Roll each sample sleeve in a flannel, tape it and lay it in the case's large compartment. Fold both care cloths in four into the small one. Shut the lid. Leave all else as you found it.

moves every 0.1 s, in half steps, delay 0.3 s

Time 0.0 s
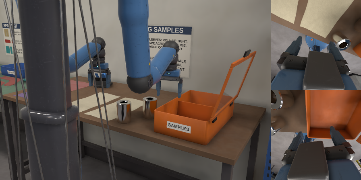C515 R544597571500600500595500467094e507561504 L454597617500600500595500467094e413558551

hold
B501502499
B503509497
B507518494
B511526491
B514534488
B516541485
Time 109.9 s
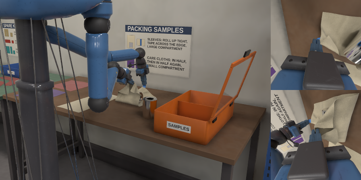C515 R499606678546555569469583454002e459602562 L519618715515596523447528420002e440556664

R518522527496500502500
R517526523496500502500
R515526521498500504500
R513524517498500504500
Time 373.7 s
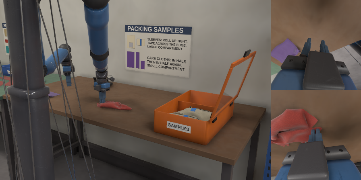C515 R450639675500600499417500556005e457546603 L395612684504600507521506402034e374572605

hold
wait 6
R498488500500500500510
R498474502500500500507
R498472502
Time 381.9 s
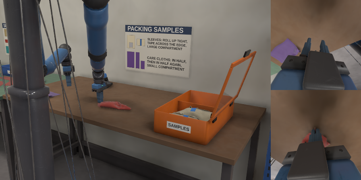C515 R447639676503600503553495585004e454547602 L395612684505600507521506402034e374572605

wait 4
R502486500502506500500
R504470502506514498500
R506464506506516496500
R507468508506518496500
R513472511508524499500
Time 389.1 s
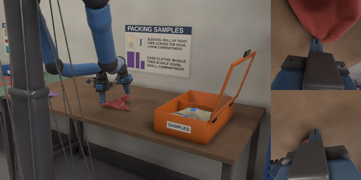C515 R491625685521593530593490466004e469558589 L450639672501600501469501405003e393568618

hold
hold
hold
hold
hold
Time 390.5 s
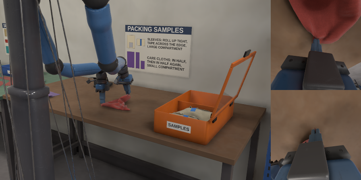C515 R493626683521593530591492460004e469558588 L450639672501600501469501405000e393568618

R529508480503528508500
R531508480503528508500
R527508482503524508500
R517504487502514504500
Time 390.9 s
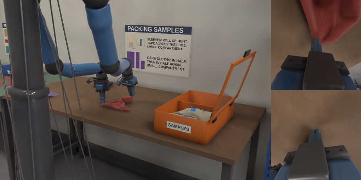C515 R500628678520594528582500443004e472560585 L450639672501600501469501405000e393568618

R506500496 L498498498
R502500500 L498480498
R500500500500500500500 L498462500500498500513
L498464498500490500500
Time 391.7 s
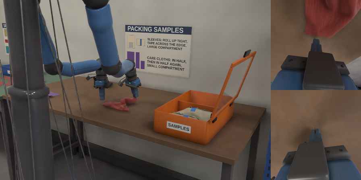C515 R505629675520594527573505431003e474561583 L450633672501600501474501403000e392568617

L499494488500480500500
L499496492500488500500
hold
hold
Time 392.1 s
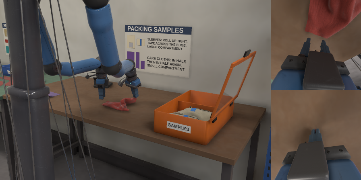C515 R505629675519594527573505431003e474561583 L450630670501600501491501400038e391569616

hold
L516512503498502500500
L532522508500506500500
L534524508500510500500
L528522506500510500500
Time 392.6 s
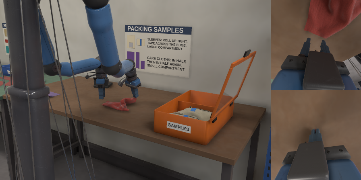C515 R505629675519594527573505432003e474561583 L450630669500600501494501400038e390569615

L522518505500510500500
L512516503500508500500
L504514502
L500514500
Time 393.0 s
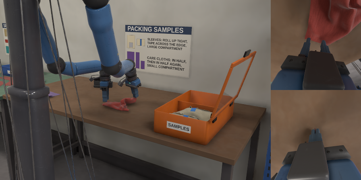C515 R505629675519594527573505432003e474561583 L457635671500600500488501401038e396567619

L500512500
L502508500
L500504500
hold
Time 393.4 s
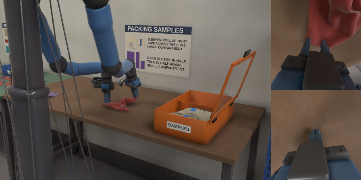C515 R505629675519594527573505432003e474561583 L458638671500600500484500401038e398566620

hold
L500502500500502500493
hold
hold
hold
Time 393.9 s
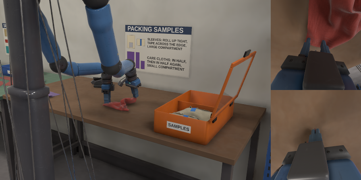C515 R505629675519594527573505432003e474561583 L458639671500600500484501401038e398566621

hold
hold
L498502500500500500495
hold
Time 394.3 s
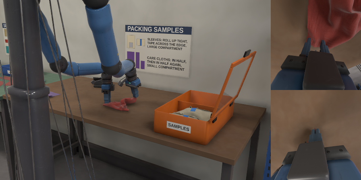C515 R505629675519594527573505432003e474561583 L458639671500600500484500401031e398566621

hold
hold
L500502500500500500494
hold
hold
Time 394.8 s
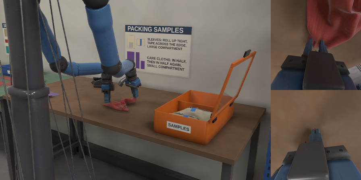C515 R505629675519594527573505432003e474561583 L458639671500600500484500401026e398566621

hold
L498502500500500500495
hold
hold
hold
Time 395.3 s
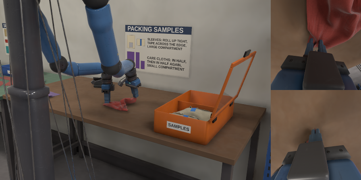C515 R505629675519594527573505432003e474561583 L458639671500600500484500401020e398566621

L500502500500500500494
hold
hold
hold
L498502500500500500497
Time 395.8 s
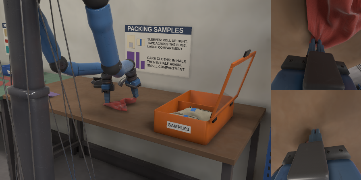C515 R505629675519594527573505432003e474561583 L458639671500600500484500401010e398566621

hold
L498502498500500500503
hold
L498502500500500500495
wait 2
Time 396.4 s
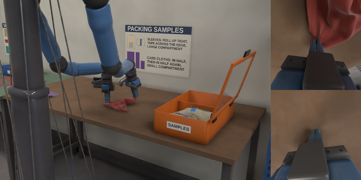C515 R505629675519594527573505432003e474561583 L458639671500600501484501401005e398566621

L500502498
hold
hold
hold
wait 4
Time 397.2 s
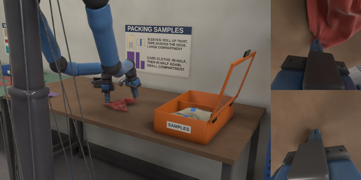C515 R505629675519594527573505432003e474561583 L458639671500600501484501401002e398566621

hold
R502488494502506502500 L498484500502502498500
R507474486504510504500 L498466500504504498500
R507468480502512504500 L498456500506506498500
R503468478502512502500 L496454500506506496500
R502466476502512502500 L496454500504506496500
R500464474502512504500 L496452498504506496500
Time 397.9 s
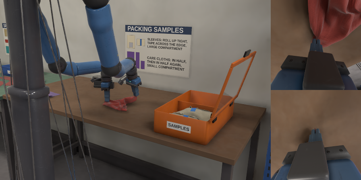C515 R506625673519594528569507428003e474562581 L458635672502600503482503402002e397566619

R498460472504512504500 L494450498508510497500
R496458468504514502500 L492448497512512497500
R494456462504516502500 L490444493514512495500
R491454455504516502500 L487442491514514495500
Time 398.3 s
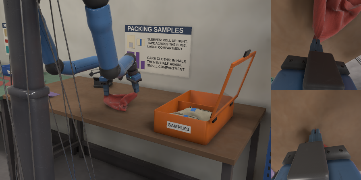C515 R506617668519594528562511422003e473564575 L457624671505600507477508403002e393568617

R487450453504514504500 L483442489514514495500
R485450453504514504500 L483444487512512495500
R485452455504516502500 L485446487512512495500
R485452457506516502500 L485448489514514495500
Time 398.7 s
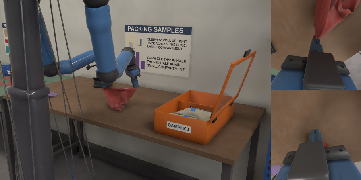C515 R504607659520593529552515416003e471567568 L455611670510598517467519407002e388570612

R485452459506512500500 L485450489514510497500
R484454461506510498500 L485452489512506497500
R484454463506510498500 L485452489510506497500
R486454463506508498500 L485454489510506497500
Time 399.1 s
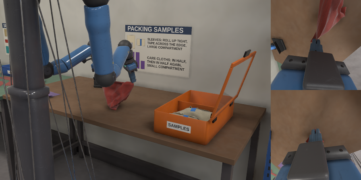C515 R500596649521593531542520412004e468570560 L452599667517595525460530414002e383571607

R486456463508508499500 L485456489512506499500
R484456465508510499500 L485456489512506499500
R484456463506510498500 L485456489512506497500
R484456463506510496500 L485458489512504497500
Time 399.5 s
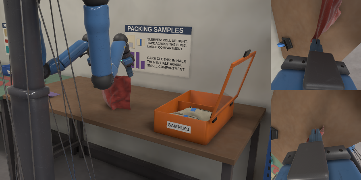C515 R496586641523591536537526411004e466571553 L449588664522592532456539419002e379571604

R484456465506510496500 L483460489512504499500
R484458467506508498500 L485464489512504499500
R491476477502506498500 L490480495508502499500
L494494502
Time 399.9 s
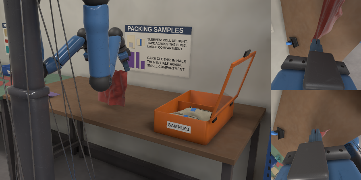C515 R491575633526588540530532410003e464571547 L446578661527588539454547425002e376572602

hold
hold
hold
R504500498
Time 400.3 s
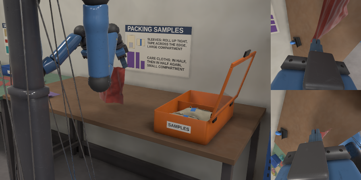C515 R489571630527587541527534410003e464572545 L445574659529586542453551428002e374572600

hold
hold
hold
hold
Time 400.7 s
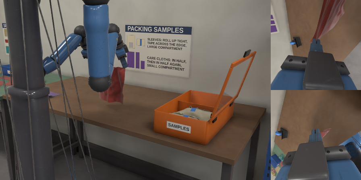C515 R489571630527587541527534410003e464572545 L445574659529586542453551428002e374572600

hold
hold
hold
hold
